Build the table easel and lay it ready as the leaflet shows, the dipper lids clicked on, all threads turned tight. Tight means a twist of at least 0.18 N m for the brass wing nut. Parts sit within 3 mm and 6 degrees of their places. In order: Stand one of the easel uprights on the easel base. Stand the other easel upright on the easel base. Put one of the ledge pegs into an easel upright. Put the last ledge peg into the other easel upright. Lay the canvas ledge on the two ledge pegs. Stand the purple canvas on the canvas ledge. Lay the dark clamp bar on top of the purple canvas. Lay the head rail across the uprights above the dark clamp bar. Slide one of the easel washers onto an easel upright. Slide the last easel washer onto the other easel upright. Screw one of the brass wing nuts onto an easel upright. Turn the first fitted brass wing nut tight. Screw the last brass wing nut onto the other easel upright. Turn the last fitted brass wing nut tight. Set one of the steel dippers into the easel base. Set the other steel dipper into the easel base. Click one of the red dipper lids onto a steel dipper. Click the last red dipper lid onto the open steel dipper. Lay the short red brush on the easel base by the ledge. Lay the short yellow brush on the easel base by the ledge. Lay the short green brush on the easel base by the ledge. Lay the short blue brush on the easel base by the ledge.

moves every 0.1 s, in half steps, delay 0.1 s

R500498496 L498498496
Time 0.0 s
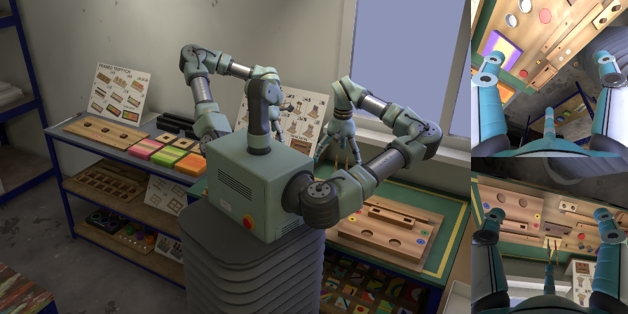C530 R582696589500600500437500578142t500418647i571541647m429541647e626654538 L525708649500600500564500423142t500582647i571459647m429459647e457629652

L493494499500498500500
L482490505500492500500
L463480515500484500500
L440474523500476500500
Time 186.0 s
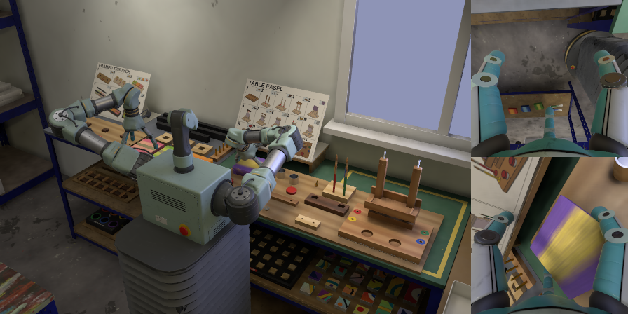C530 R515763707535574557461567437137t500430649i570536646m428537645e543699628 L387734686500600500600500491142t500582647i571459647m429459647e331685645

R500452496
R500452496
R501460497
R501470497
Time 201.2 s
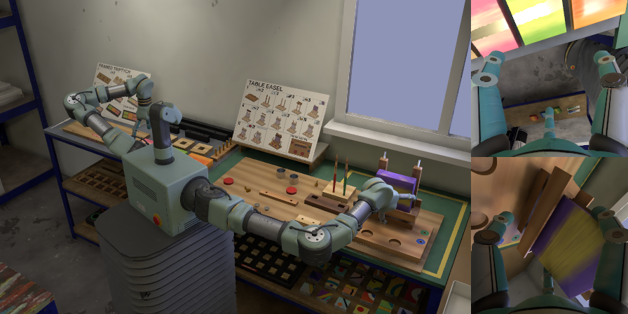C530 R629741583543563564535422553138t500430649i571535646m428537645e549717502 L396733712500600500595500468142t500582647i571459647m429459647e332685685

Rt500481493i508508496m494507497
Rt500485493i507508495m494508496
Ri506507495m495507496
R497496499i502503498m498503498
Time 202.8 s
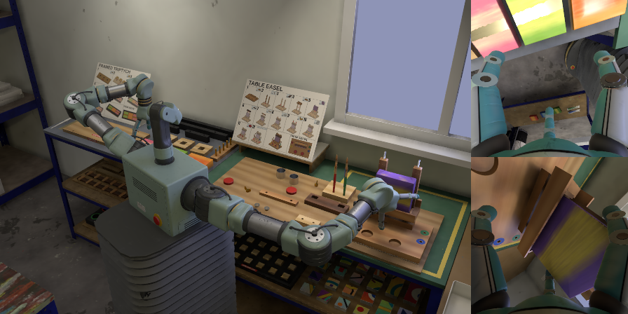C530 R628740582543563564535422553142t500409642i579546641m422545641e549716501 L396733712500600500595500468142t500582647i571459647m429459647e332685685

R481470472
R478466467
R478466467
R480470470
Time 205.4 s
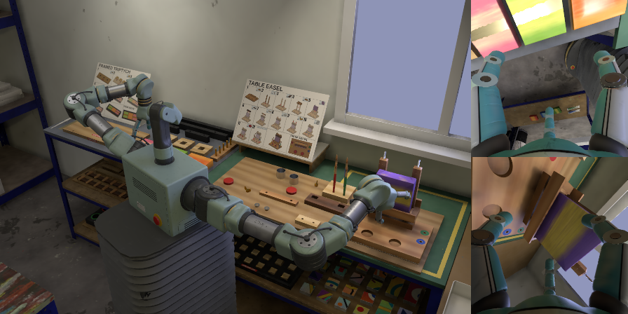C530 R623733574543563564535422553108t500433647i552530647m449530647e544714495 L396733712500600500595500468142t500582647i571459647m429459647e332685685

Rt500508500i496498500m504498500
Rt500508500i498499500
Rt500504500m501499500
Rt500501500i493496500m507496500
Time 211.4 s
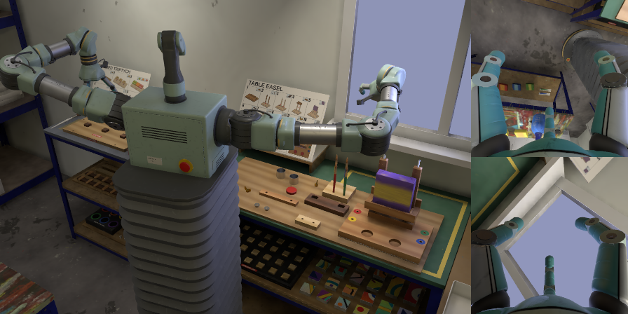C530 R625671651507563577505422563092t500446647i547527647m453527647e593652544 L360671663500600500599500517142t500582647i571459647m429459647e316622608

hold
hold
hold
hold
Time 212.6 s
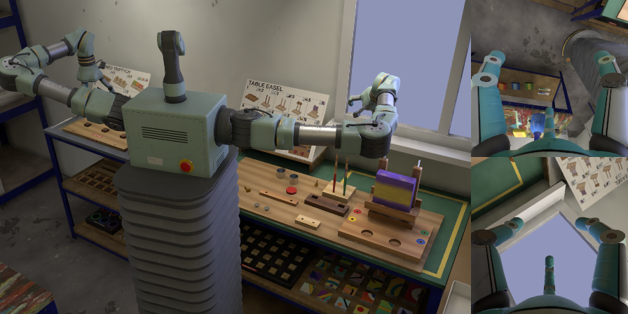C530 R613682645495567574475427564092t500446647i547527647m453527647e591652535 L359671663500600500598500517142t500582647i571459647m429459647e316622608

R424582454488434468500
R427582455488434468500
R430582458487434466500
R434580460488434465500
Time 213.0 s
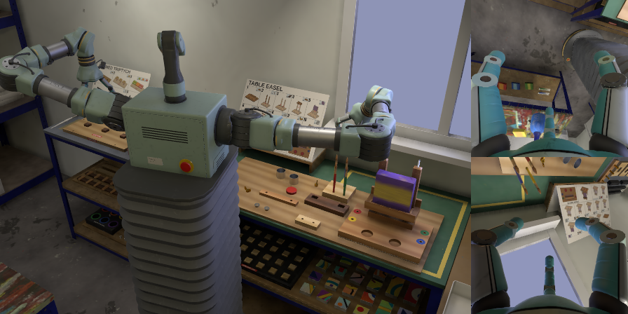C530 R601696637482574565441440553092t500446647i547527647m453527647e590652532 L359671663500600500598500517142t500582647i571459647m429459647e316622608

R437582463488434465500
R441582466488436468500
R445582468488436468500
R450582470488436468500
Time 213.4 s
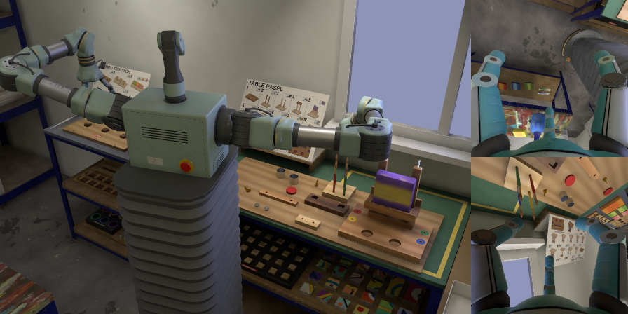C530 R590710631476582551415457530092t500446647i547527647m453527647e591653533 L359671663500600500598500517142t500582647i571459647m429459647e316622608

R455582474488434465500
R458584477488434465500
R465586480487436466500
R469586485487436466500
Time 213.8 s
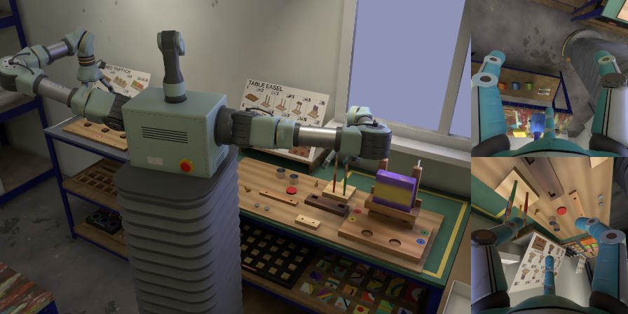C530 R583724627476590536403475498092t500446647i547527647m453527647e592655538 L359671663500600500598500517142t500582647i571459647m429459647e316622608

R476588488489436467500
R479588491489436467500
R486590494489436467500e508532562
R492592497488436465500e506532567
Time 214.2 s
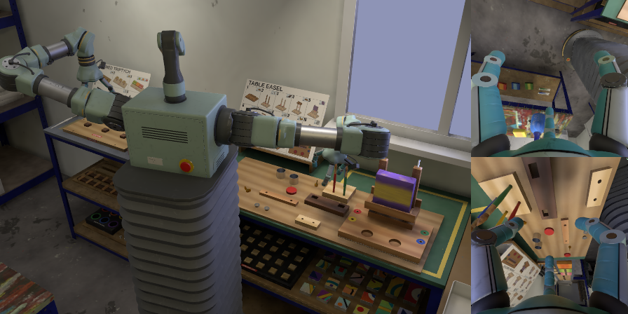C530 R579739625483596522407492464092t500446647i547527647m453527647e594660546 L359671663500600500598500517142t500582647i571459647m429459647e316622608

R499592503488436465500
R505592504489438467500
R508584507489444470500
R510574506490452473500
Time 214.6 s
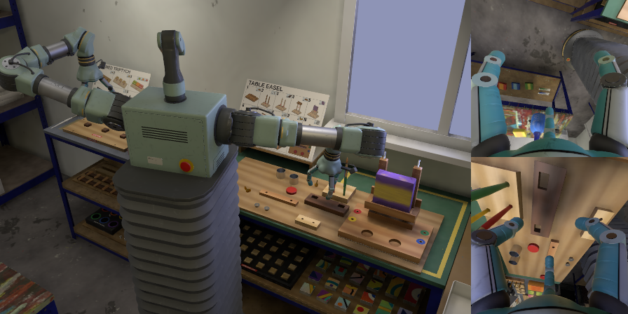C530 R580755625495599511426504433092t500446647i547527647m453527647e594666557 L359671663500600500598500517142t500582647i571459647m429459647e316622608

R508556507494464480500
R506540503497474486500
R504520503498484492500
hold
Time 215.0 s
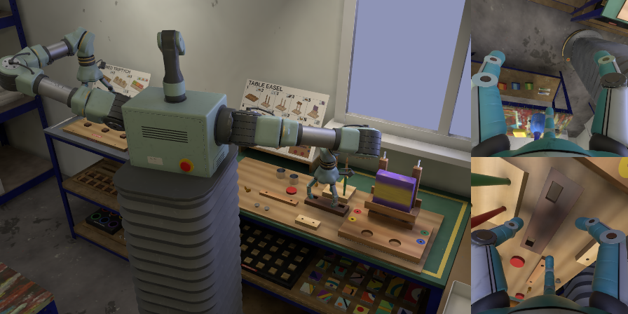C530 R581764626504600507442508419092t500446647i547527647m453527647e594670563 L359671663500600500598500517142t500582647i571459647m429459647e316622608

hold
hold
hold
R501504497
R501512497502500499500
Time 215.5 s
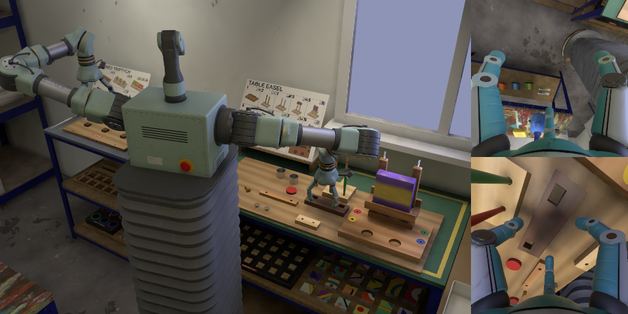C530 R582765626505600507444508418092t500446647i547527647m453527647e594670564 L359671663500600500598500517142t500582647i571459647m429459647e316622608

R503526496502498499500
R501534497
R502536499
R501532497
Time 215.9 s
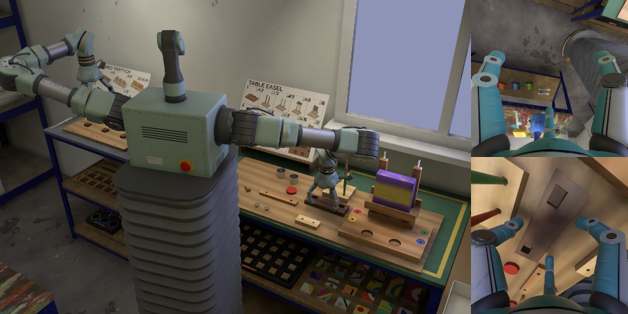C530 R582770626505600507444509417092t500446647i547527647m453527647e593673565 L359671663500600500598500517142t500582647i571459647m429459647e316622608

R501524497
R499514498
hold
hold
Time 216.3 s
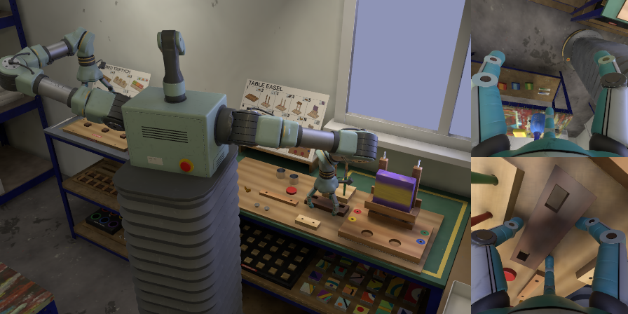C530 R582774626505600507445509417092t500446647i547527647m453527647e593674566 L359671663500600500598500517142t500582647i571459647m429459647e316622608

hold
Rt500504500i497498500m503498500
Ri496498500m504498500
Rt500505500m504498500
Rt500505500i496498500m504498500
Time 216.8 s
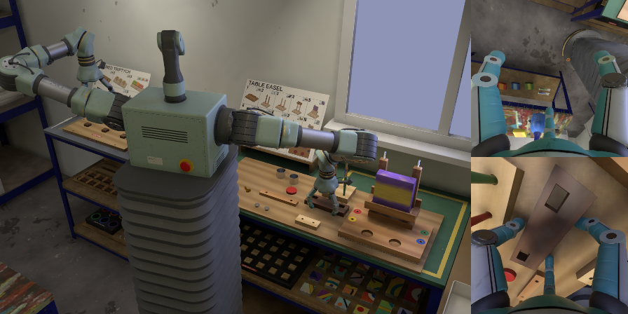C530 R582774626505600507444509417086t500449647i545526647m456525647e593674566 L359671663500600500598500517142t500582647i571459647m429459647e316622608

Rt500505500i496498500m504497500
Rt500499500i496498500m504497500
Ri496497500m504497500
Ri496497500m499500500
Ri496497500m499501500
Ri496497500
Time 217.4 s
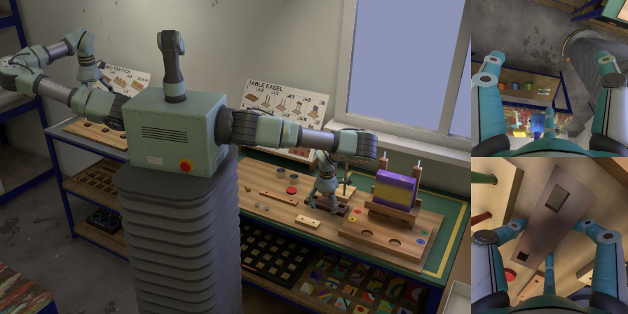C530 R582774626505600507444509417079t500450647i539523647m460524647e593674566 L359671663500600500598500517142t500582647i571459647m429459647e316622608

Ri496497500
Ri496497500
Ri496497500
Ri495497500
hold
Ri495497500
Ri499498500m501499500
Rt500505499i495496498m505496499
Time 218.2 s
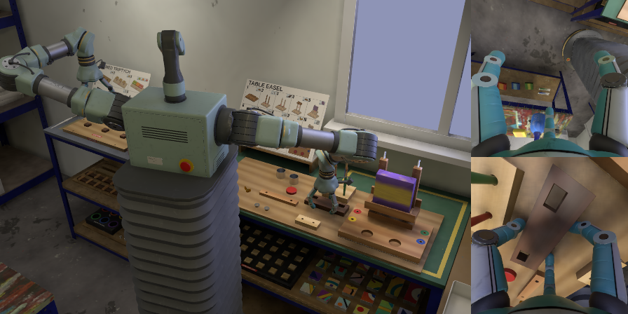C530 R582774626505600507444509417076t500449647i535521647m460523647e593674566 L359671663500600500598500517142t500582647i571459647m429459647e316622608

Rt500509499i491493497m510494498
Rt500510499i489492497m511493498
Rt500510499i492493498m507495499
R499496498t500513498i493491498m506494499
R499492498i495491498m504493499
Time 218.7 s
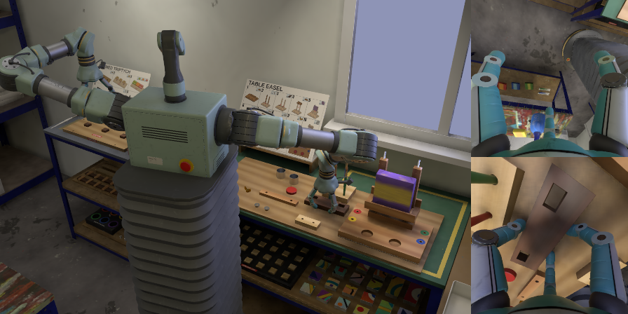C530 R582774626505600507444509417066t500451646i529520646m468521646e593674566 L359671663500600500598500517142t500582647i571459647m429459647e316622608

R499482498t500512499m503493499
R501470497
R501458497i496490498m502492499
R499450498
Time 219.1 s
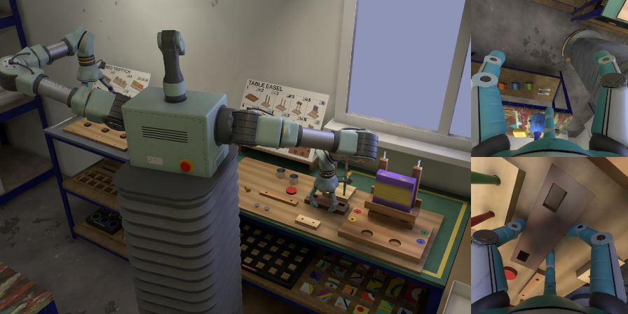C530 R582771626505600508444509417065t500451647i529520646m468520646e593673564 L359671663500600500598500517142t500582647i571459647m429459647e316622608

R499454498i497489498m502492499
R499464498
R499478498
Ri498490498m501493499
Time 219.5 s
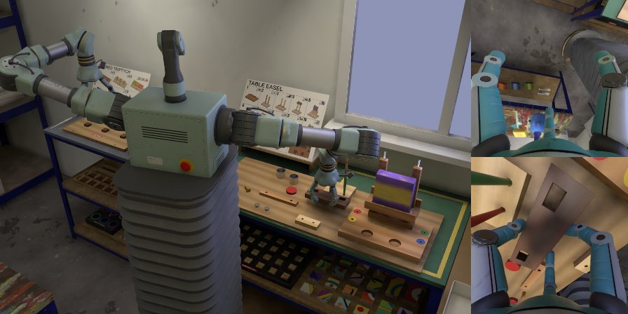C530 R582765626505600508444509417065t500450647i529519646m468520646e594670562 L359671663500600500598500517142t500582647i571459647m429459647e316622608

hold
Rm500492499
hold
hold
R498488488
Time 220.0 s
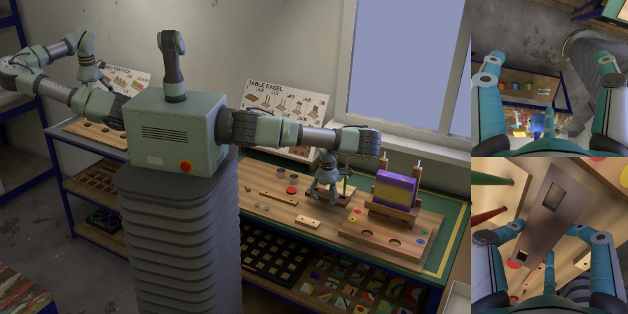C530 R582764626505600508444509417065t500450647i529518646m468519646e594670562 L359671663500600500598500517142t500582647i571459647m429459647e316622608

R497478477
R494460458
R493446440
R495426419
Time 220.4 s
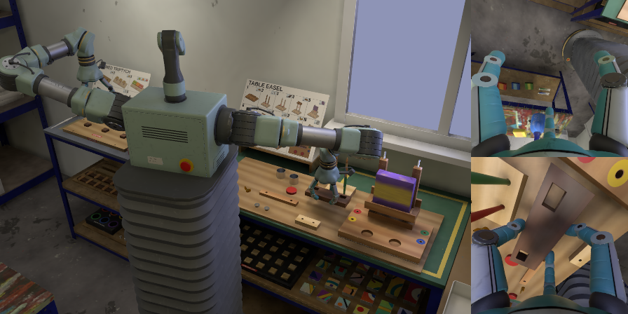C530 R581759621505600508444509417065t500450647i529518646m468519646e594667556 L359671663500600500598500517142t500582647i571459647m429459647e316622608

R499412403
R506402395
R515396395
R527394397e466444371
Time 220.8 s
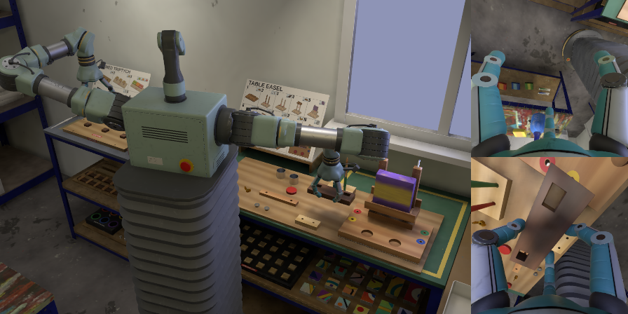C530 R582744605505600508444510417065t500450647i529518646m468519646e592657537 L359671662500600500598500517142t500582647i571459647m429459647e316622608

R539392403500498500500e455452372
R553392411
R566392420
R582394432
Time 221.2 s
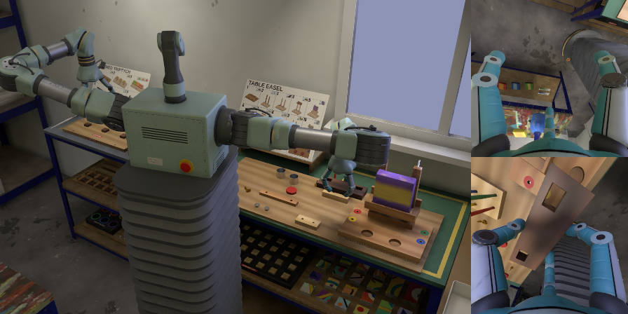C530 R590727590505600508445510417065t500450647i529518646m468519646e584649518 L359671662500600500598500517142t500582647i571459647m429459647e316622608

R592396442
R602398457
R608402470e495484496
R613406483e509490518
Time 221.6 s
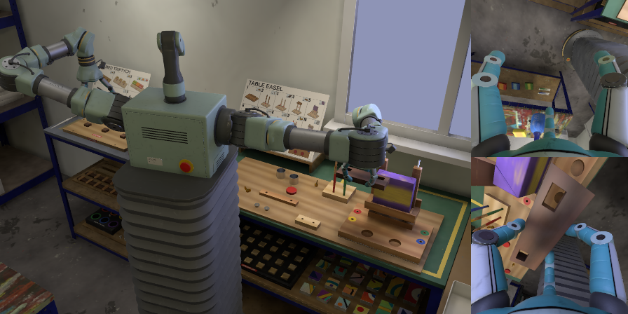C530 R606711582505600508445510417065t500450647i529518646m468519646e580644511 L359671663500600500598500517142t500582647i571459647m429459647e316622608

R614412494e520498534
R605424501
R593436505500498500500
R571452506
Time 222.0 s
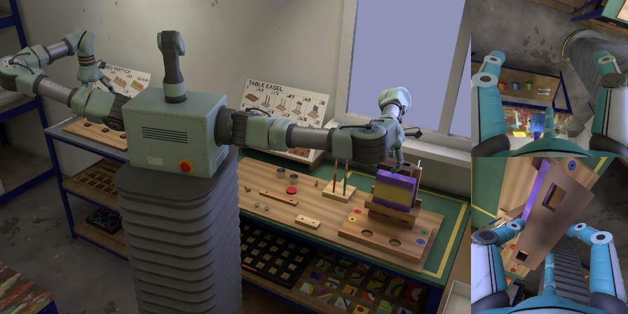C530 R624698582504600508445509417065t500450647i529518646m468519646e584644517 L360671663500600500598500517142t500582647i571459647m429459647e316622608

R550466505
R527478504
hold
hold
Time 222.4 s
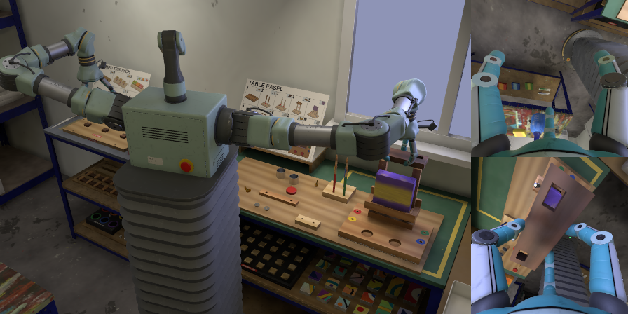C530 R630694582504600508446509416065t500450647i529518646m468519646e586644522 L360671663500600500598500517142t500582647i571459647m429459647e316622608

hold
hold
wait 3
R501498506
R506500515500502500500
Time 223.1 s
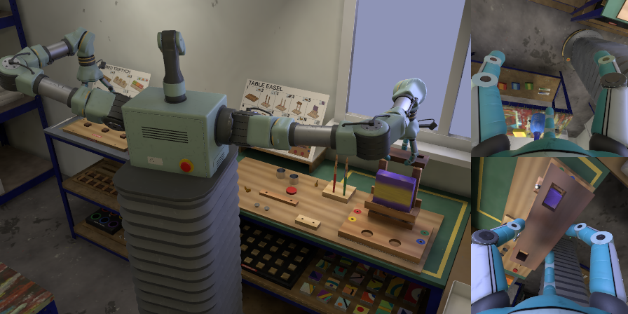C530 R630694583504600508446509416065t500450647i529518646m468519646e586644522 L360671663500600500598500517142t500582647i571459647m429459647e316622608

R512504527
R516510535498502501500
R512522532
R509534522
